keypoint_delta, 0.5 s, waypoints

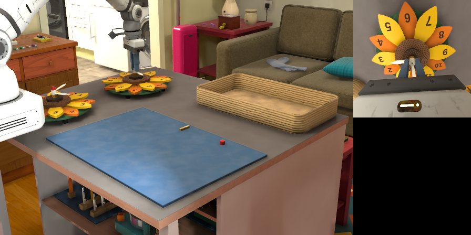R -182 528 1948, 1 100 0, -49 0 87, 17. Base. Camera 625, -1 36 93, 100 2 0

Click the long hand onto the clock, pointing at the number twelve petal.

R501500500505499486491499512
